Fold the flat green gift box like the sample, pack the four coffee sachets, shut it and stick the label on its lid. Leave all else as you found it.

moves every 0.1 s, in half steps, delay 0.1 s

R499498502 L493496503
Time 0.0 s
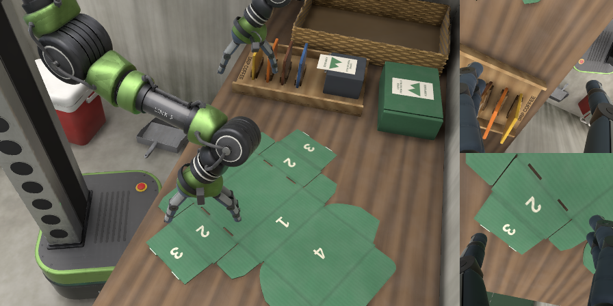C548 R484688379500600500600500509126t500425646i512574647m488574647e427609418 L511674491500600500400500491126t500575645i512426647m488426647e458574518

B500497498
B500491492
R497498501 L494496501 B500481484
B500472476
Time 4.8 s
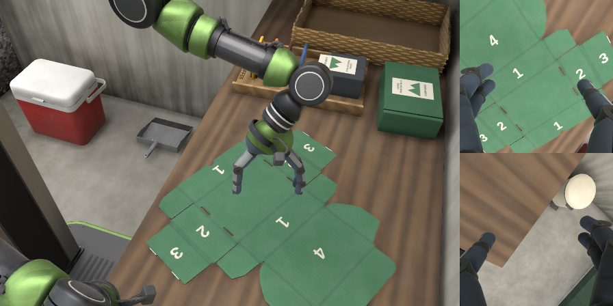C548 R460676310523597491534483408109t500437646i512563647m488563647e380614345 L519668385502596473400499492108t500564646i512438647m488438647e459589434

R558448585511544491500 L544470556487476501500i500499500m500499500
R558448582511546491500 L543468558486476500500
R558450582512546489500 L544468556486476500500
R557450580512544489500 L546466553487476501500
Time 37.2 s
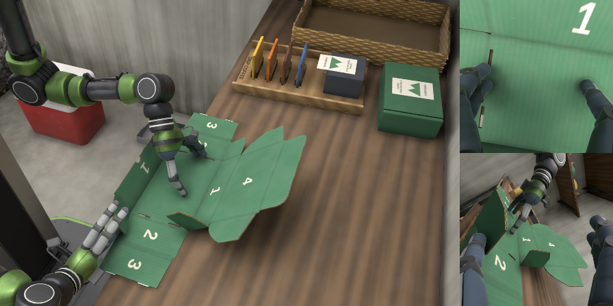C548 R440690377551486585522407471126t500424645i512574646m488574647e340669367 L474708426543590492474504403114t500566645i512435647m488434647e372669470

R567478562501494491500
R549488581502490494500
R527496588503484495500t500502501
R508504588502482497500 Lm500504501
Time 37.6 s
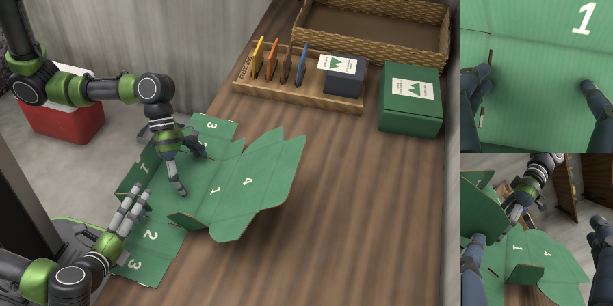C548 R451686387546483587520406471126t500424645i512574646m488574647e347669362 L474708426543590492474504404115t500566645i512435647m488434646e372669470

R493512578501482498500
R478522565501484498500 Lm500504502
R484516535
R501498498500502500500
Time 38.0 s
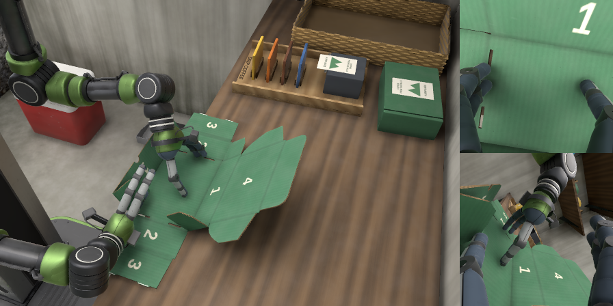C548 R449688400537481591521406472126t500426646i512574646m488574647e350669362 L474708426543590492474504404115t500566645i512435647m488434646e372669470

R515484464499510502500
R518482442499516502500t500499500 Lt500494502m500504501
R508488428499516502500
R497494418498516503500
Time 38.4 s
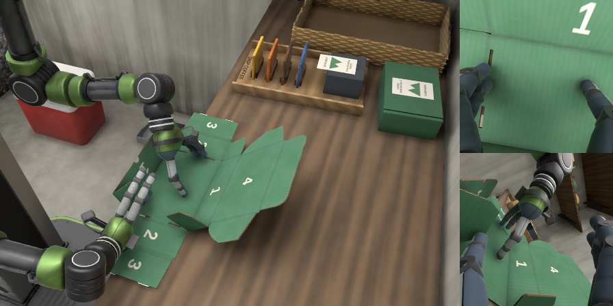C548 R451686392543482589520406471126t500426646i512574646m488574647e349669362 L474708426543590492474504403115t500566645i512435647m488435647e372669470

R480500419498514503500 Lm500505501
R462506424499512504500
R447514450501518503500
R438516485502530497500
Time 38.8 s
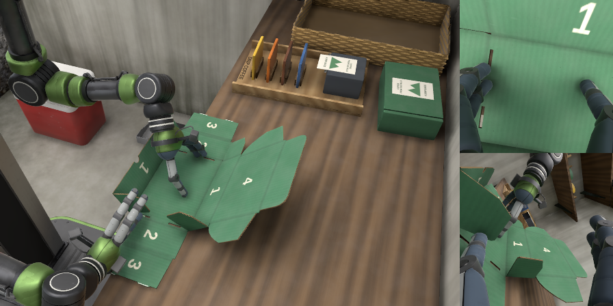C548 R446687379550484585520407470126t500425646i512574646m488574647e344669364 L474708426543590492474504404115t500566645i512435647m488435647e372669470

R434514516501542491500
R431512531502548489500
R429514529502552489500
R431522523501552491500
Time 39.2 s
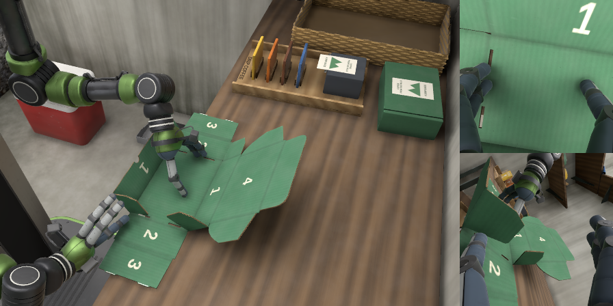C548 R435689382569480569507406466126t500425646i512574646m488574647e322666375 L474708426543590492474504404115t500567645i512435647m488435647e372669470

R437532508500552490500
R446542495497552491500
R456550483496552492500 Lt500493502
R465552474493552493500
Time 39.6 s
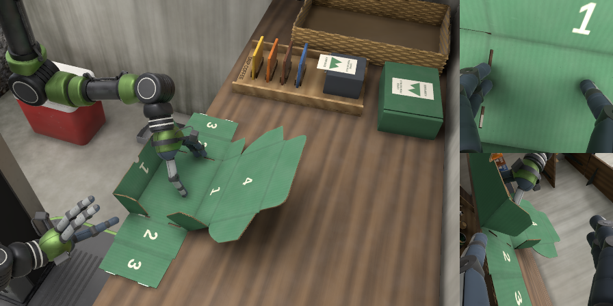C548 R427694383584476549493406467126t500425646i512574646m488574647e307659380 L474708426543590492474504404115t500567645i512435647m488435647e372669470

R474544475493542496500 Lm500506501
R485528483497526498500
hold
R499504497500504500500
